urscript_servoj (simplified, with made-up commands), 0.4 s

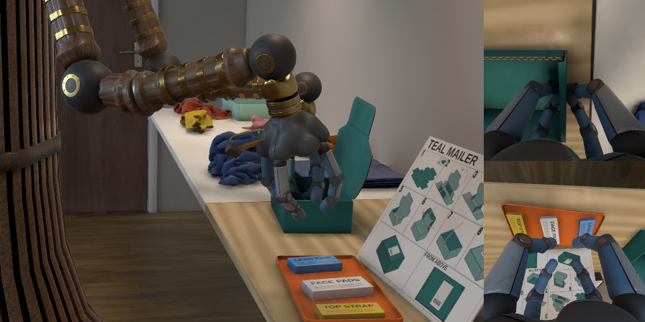R joints 45 22 -24 87 24 -97 -83, 691 -473 967, 25 18 -95, 37 89 26, 49, tips 0 -34 179, 35 0 179, 0 34 179, -35 0 179. L joints 2 17 -18 78 6 -93 -17, 654 122 837, 1 -3 -100, -84 54 -2, 10, tips 0 15 177, 15 -2 177, 2 -14 177, -13 3 176. Torso joints 575. Base. Camera 738 -1822 1323, -12 97 -20, 99 13 3
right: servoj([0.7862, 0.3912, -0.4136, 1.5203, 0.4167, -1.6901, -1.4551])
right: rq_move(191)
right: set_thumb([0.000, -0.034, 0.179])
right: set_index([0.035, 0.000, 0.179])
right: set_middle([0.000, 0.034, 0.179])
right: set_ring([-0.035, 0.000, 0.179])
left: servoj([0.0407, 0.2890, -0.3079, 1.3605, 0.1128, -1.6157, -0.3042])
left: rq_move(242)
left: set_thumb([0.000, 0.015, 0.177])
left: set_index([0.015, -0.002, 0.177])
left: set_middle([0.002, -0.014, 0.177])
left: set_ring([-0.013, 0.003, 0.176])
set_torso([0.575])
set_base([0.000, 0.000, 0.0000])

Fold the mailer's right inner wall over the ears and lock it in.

right: servoj([0.8145, 0.3832, -0.4160, 1.5141, 0.3772, -1.6345, -1.5214])
right: rq_move(190)
right: set_thumb([0.000, -0.035, 0.180])
left: servoj([0.0417, 0.2887, -0.3072, 1.3602, 0.1138, -1.6147, -0.3060])
left: rq_move(255)
left: set_thumb([0.002, -0.003, 0.166])
left: set_index([-0.010, 0.013, 0.159])
left: set_middle([-0.007, 0.012, 0.159])
left: set_ring([0.008, -0.012, 0.161])
set_base([0.000, 0.000, -0.0002])
